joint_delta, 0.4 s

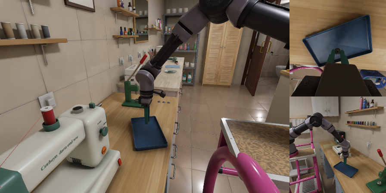R joints -56 59 18 86 -36 46 -17, 465 506 83, 0 -1 -100, 100 0 0, 18. Camera -200 332 499, 89 25 -37, 26 -97 -2

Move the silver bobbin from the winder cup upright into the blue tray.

R499517494496499481508494
